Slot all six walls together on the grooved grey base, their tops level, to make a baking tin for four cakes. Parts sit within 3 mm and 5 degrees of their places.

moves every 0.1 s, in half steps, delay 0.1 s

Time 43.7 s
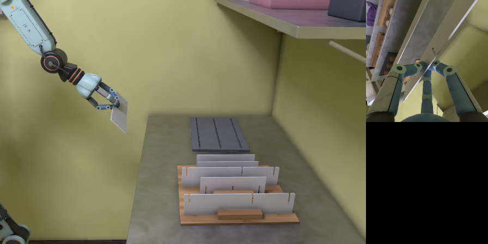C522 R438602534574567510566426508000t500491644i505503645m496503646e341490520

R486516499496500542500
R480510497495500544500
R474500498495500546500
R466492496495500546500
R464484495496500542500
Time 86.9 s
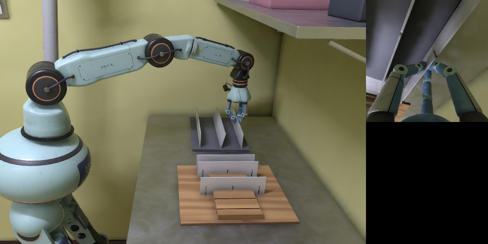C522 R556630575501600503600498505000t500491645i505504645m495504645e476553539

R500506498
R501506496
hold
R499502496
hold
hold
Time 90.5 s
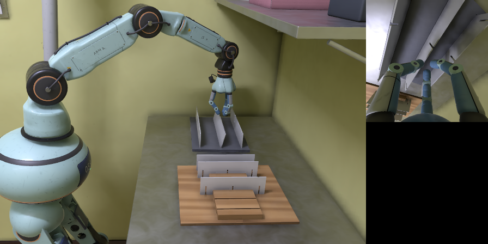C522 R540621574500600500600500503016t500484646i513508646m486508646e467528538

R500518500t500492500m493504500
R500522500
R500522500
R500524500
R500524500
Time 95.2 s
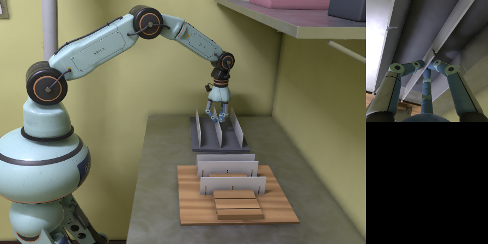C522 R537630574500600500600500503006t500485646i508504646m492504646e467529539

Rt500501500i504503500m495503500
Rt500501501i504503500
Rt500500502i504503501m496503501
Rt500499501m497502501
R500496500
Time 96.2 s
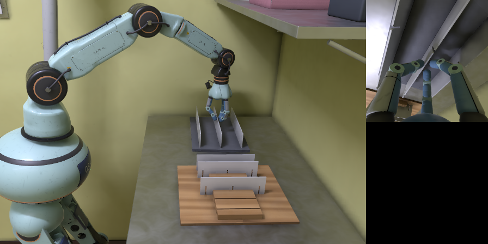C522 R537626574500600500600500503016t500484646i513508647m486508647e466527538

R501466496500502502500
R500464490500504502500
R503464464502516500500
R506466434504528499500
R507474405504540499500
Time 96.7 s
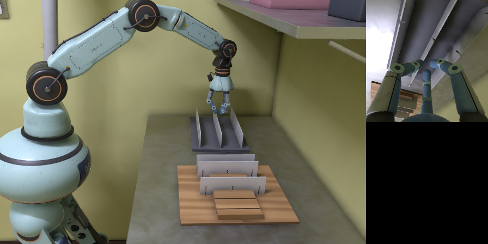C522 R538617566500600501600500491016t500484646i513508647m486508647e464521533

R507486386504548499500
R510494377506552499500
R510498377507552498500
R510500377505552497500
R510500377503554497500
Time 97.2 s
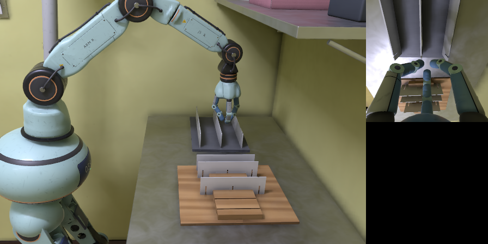C522 R541615534504600506584500446016t500484646i513508647m486508647e462513516

R510500375503554497500
R510500377503552497500
R510500377503552495500
R508500376501554494500
R508500376501552494500
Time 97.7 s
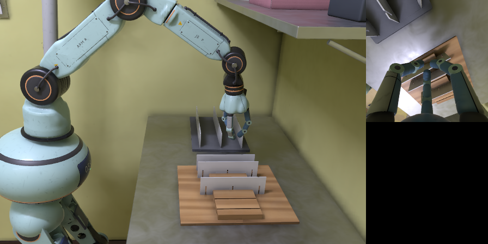C522 R544615503510599507551501414016t500484646i513508647m486508647e461511504

R509502379501550494500
R511508381499546496500
R509516387499540496500
R508522403499528496500
R506526425499516498500
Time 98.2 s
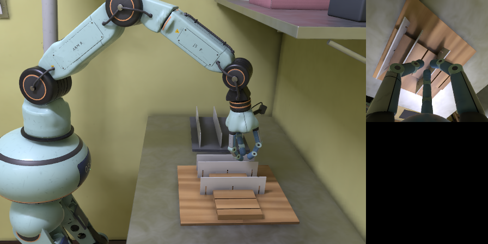C522 R547617470516599502511500401016t500484646i513508647m486508647e462514490

R504522451
R501518471
R501510488
R501504496500502500500
hold
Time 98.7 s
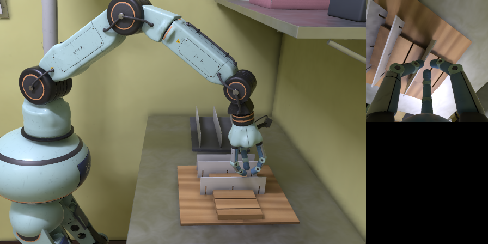C522 R548622461517599501506500400016t500484646i513508647m486508647e465519484

hold
R500512500t500495500i505503500m496502500
R500524502
R500530502i504502500
R500530500t500498500m498501500
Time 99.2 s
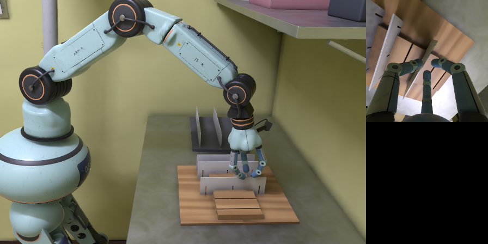C522 R548626461517599501506500400025t500480646i517510647m483510647e466521484

R500528500
R500524500
R500514500
hold
hold
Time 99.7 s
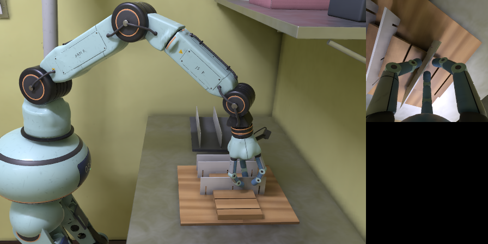C522 R548631461517599501506500400026t500479646i518511647m482510647e467523483

Rt500505500i496497500m504497500
hold
Rt500505500i495497500m505497500
Rt500505500i495497500m505498500
Rt500505500i495498500m505498500
Rt500505500i495497500m505497500
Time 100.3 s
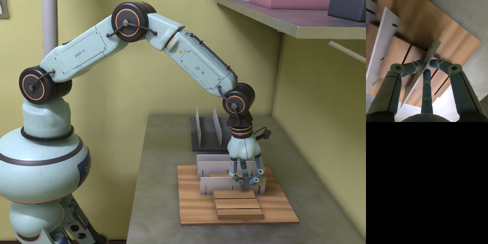C522 R548631461517599501506500400012t500486647i512507647m488507647e467523483

Rt500505500i495497500m505497500
Rt500501500i495497500m505497500
Rt500499499i494497499m501499499
Rt500513493i485491490m514491490
Rt500525485i474484477m527484477
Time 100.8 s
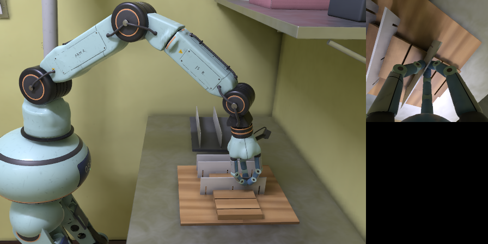C522 R548631461517599501506500400003t500488647i506504648m492505647e467523483

Rt500532477i466480463m535480464
R500498500t500530478m534480465
R500484500i467480465m534480466
R500470498t500529479
R500458498
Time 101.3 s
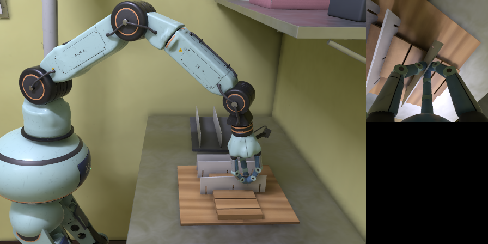C522 R548629461517599501506500400000t500491645i504504646m494504645e467522483

R500448502
R500432518
R500422541
R499432578
R499452611500500502500
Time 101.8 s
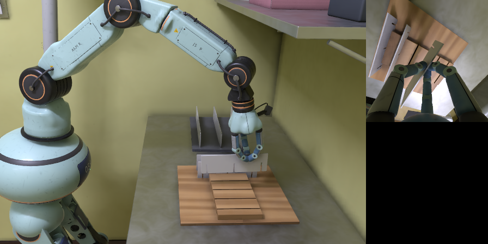C522 R548612467518598501506500400000t500491645i504504646m494504645e462515487

R499474628
R498490631
R498498633501502502500
R498498631
R498500631500500502500
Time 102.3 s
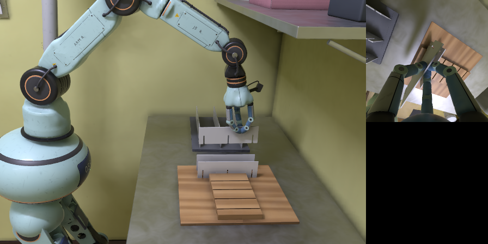C522 R547607502516599500505499400000t500491645i504504646m494504645e458508502

R500500632500500502500
R500502634
R498500631
R498500631501500502500
R498500631
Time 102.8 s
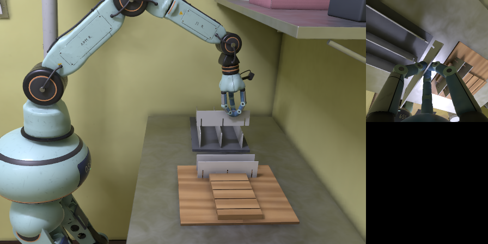C522 R546607542515599499504499400000t500491645i504504646m494504645e459511521

R499500630
R498500631502502500500
R498502633
R499502630500500502500
R499504630500500502500
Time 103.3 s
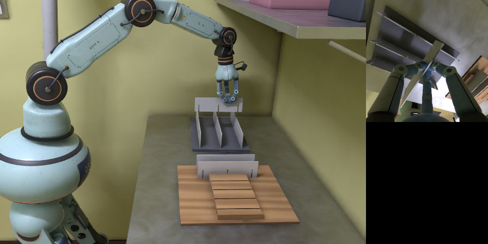C522 R545607574514599499503499400000t500491645i504504646m494504645e462519535

R499506628
R500510609
R501512587
R503516556502500500500
R503518532
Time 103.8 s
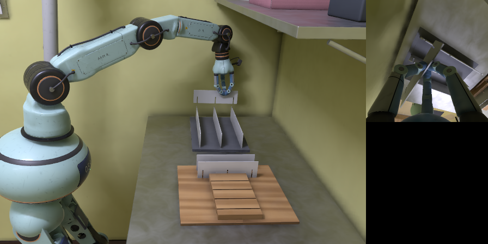C522 R544609604513599499503498400000t500491645i504504646m494504645e465540553

R503512513
R501504504500500500500
hold
hold
R500504502500498500500
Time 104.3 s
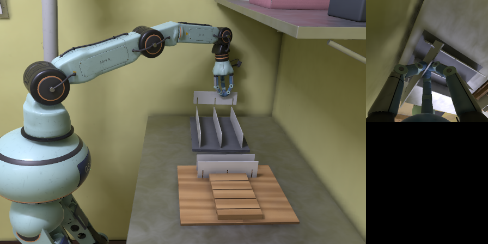C522 R545612606513599499503499400000t500491645i504504646m494504645e466548556

R499510506
R498512508499496498500
R499510506
R499508504
R500508502
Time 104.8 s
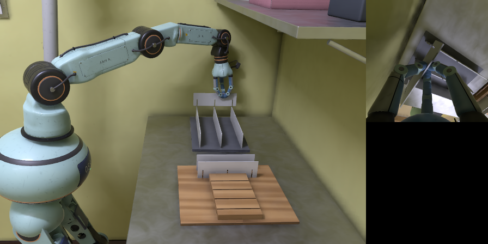C522 R544614608514599499505498400000t500491645i504504646m494504645e466549557

R500510500
R500512500
R500518498
R500524500
R500526500
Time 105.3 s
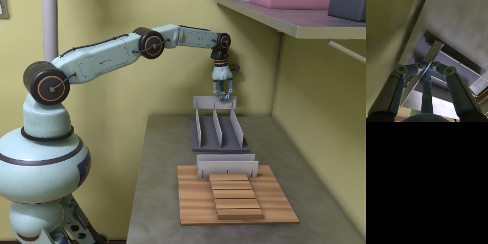C522 R544619608514599499505498400000t500491645i504504646m494504645e466550557

R498524500
R500516500
R500510500
R500506500
R500504500
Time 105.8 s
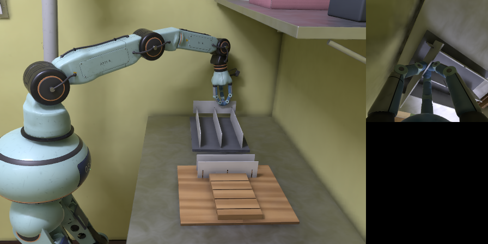C522 R544623608514599499505498400000t500491645i504504646m494504645e466551557

R500504500
R500504500
R500508500
R500514500
R500518500
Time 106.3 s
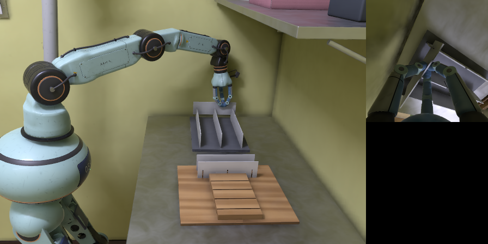C522 R544625608514599499505498400000t500491645i504504646m494504645e466551557

R500520500
R500520500
R500518500
R500512500
R500508500
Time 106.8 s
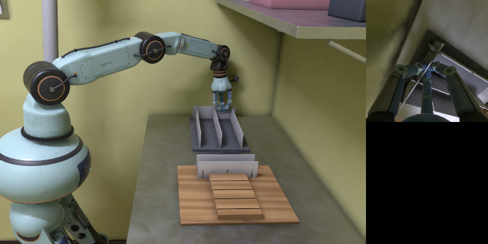C522 R544630608514599499505498400000t500491645i504504646m494504645e467554558

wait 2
R500502500t500523486i474484476m527484477
Rt500508496i490494494m510494494
R499502498t500499500i501500500m499500500
Rt500497500i502501500m498501500
Rt500496499i504502499m496502499
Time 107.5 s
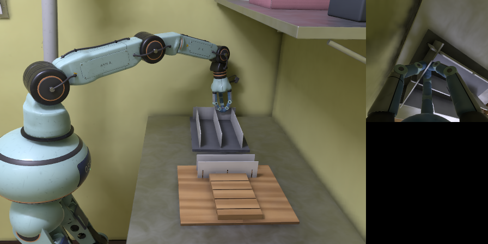C522 R544631607514599499505498400002t500489646i506505646m493505646e467553557

Rt500493500i508504500m494503500
Rt500492500m494503500
Rt500497501i506502501m495502501
hold
R500498500m497501501
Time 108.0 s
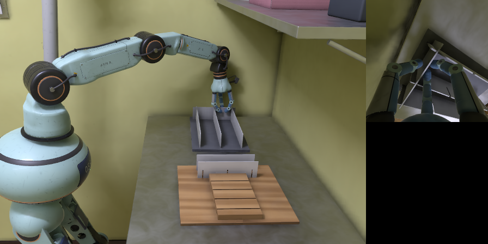C522 R544631607514599499505498400017t500481646i513509646m487508645e467553557

R500494498i501500500
R500486498m497501501
R500478500
R500472500m500500501
R500468500m501500500
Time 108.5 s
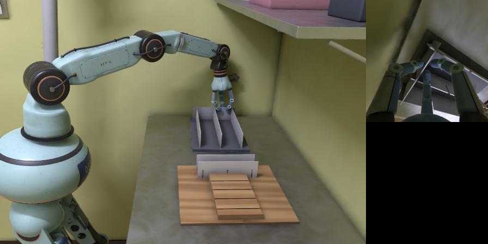C522 R544628607514599499505498400019t500482647i515509646m484509646e467552557

R500466498m501500500
R500464492
R500462467500500502500
R499464438
R502472410501500504500
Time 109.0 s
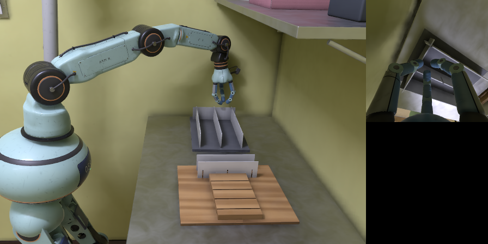C522 R544619604513599499505498400019t500482647i515509646m485509647e466545555

R501484389
R501494381501500504500
R501496379501500506500
R502498377
R501500379499500504500
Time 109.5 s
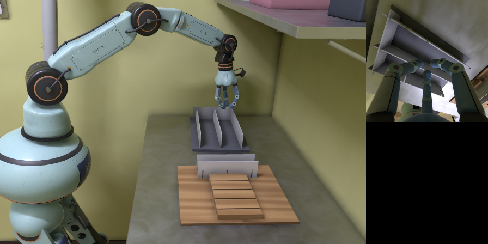C522 R545615572509600500506499400019t500482647i515509646m485509647e465523535

R501500379499500504500
R501500379499500506500
R501500379499500506500
R501500379499500504500
R501500379499500504500
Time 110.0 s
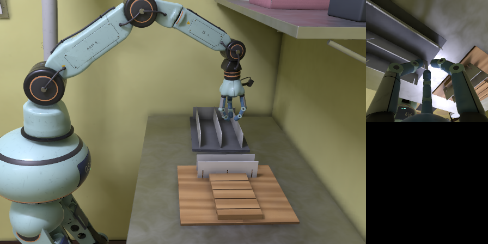C522 R546615542506600500506499400019t500482647i515509646m485509647e465518522

R501500381501500506500
R499500378
R501502379499500504500
R501508381499500504500
R501518389499500504500
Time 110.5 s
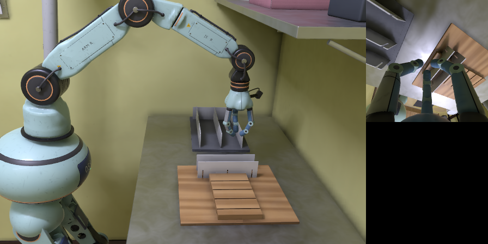C522 R546615508502600500506500400019t500482647i515509646m485509647e466517506

R500522407
R499526428
R501522453
R501516471
R501510488
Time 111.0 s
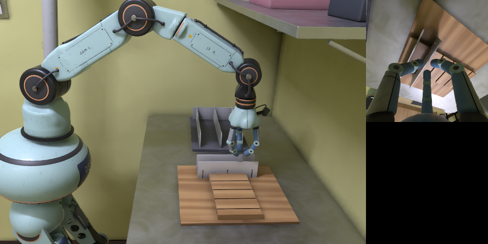C522 R547621485500600500506500400019t500482647i515509646m485509647e469521496

hold
R500500500
hold
R500502500t500497500i503502500m497502500
R500512500
R500522500t500497500
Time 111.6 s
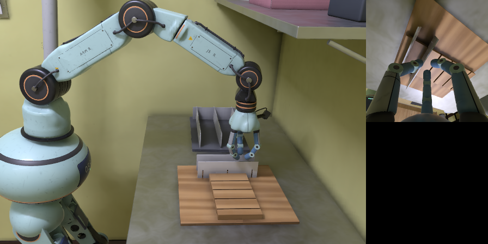C522 R547622484500600500506500400022t500481647i516509646m484510647e469522495

R500528500
R500528500
R500526500
R500522500
R500514500
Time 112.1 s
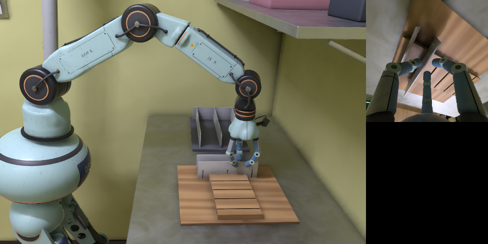C522 R547629484500600500506500400026t500479647i518510647m482511647e471526495

hold
hold
hold
Rt500505500i496497500m505497500
hold
Rt500505500i496497500m505497500
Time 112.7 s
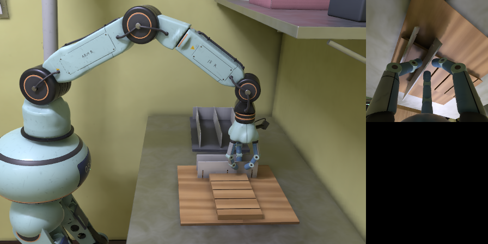C522 R547631484500600500506500400022t500481647i516509647m484510647e471526495

Rt500505500i495498500m505497500
Rt500505500i495498500m505497500
Rt500505500i495498500m505497500
Rt500505500i495497500m505497500
Rt500501500i495497500m505497500
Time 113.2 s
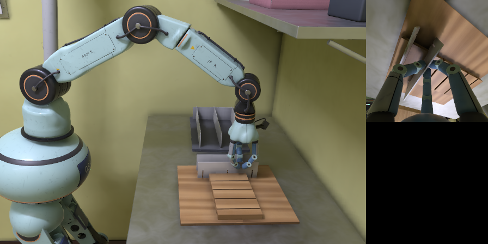C522 R547630484500600500506500400007t500488647i510506647m491506647e471526495

Ri497498499m505496499
Rt500513493i486491490m515490489
Rt500525484i473484476m527483475
Rt500533476i466480464m534479463
R500492500t500531477i467481466m534480464
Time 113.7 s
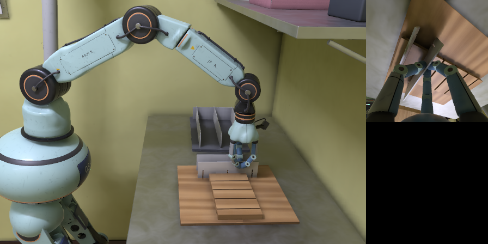C522 R547631484500600500506500400000t500490646i506503645m495503646e471526495

R500478500t500530478
R500464500
R500456500
R501444506
R499428520500500502500
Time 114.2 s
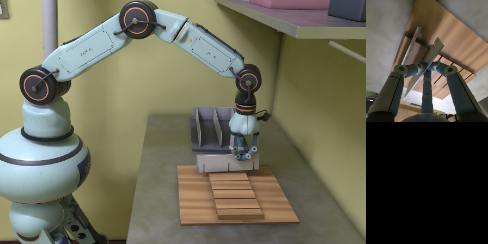C522 R547622484501600500506500400000t500491646i505504645m496504646e469523495

R500426551
R498442590500500502500
R500462615
R500480626499502504500
R501492628
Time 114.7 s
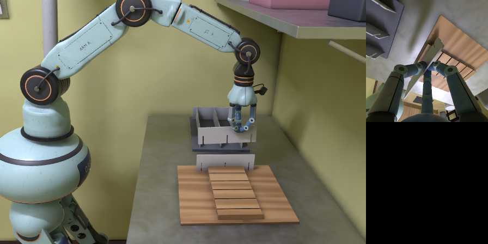C522 R547607505500600499506499400000t500491646i505504645m496504646e465515504

R501498628501502502500
R499502630
R499502628501500502500
R501500630
R499502628500502502500
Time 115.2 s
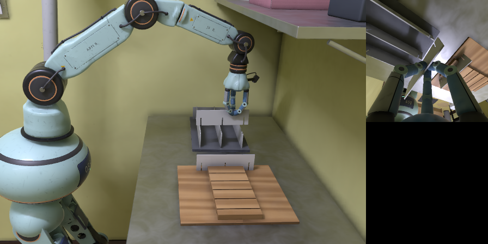C522 R546607540497600499505499400000t500491646i505504645m496504646e466519520

R499502628500502502500
R500504624501502502500
R501508614
R499512597
R500516568
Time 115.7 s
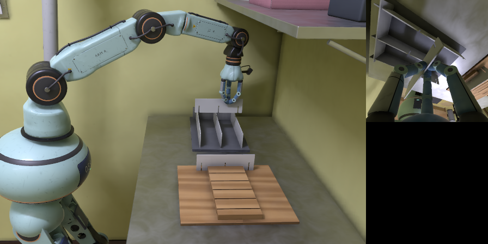C522 R545608574496600498503499400000t500491646i505504645m496504646e469532537

R499518539
R500516516500500502500
hold
hold
R500498500
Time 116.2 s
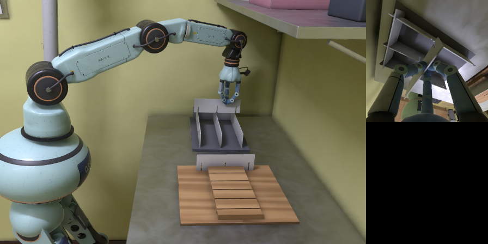C522 R545612581495600498503498400000t500491646i505504645m496504646e471541543

hold
R500504502
R501510506500502498500
R500512508
R499510506
R499510504
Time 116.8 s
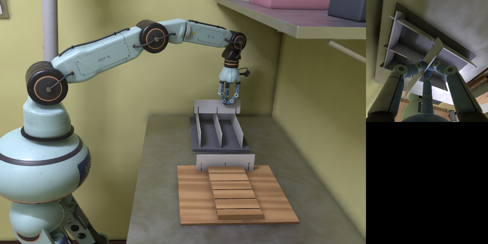C522 R545613582496600498502499400000t500491646i505504645m496504646e471542544

R500508502
R500508500
R500510498
R500516498
R500522500
